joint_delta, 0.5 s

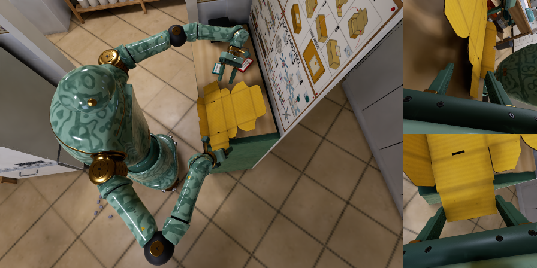R joints 107 61 -102 125 -127 56 -40, 527 -174 42, 46 41 -79, 86 1 51, 88. L joints 107 24 -113 35 -62 125 -110, 603 177 94, -40 -73 -56, -82 1 57, 59. Torso joints 223. Base. Camera 469 -402 911, -2 35 -93, 99 -12 -7

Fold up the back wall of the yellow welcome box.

R500500500500500500500496 L493479535544530414590500 B500500500
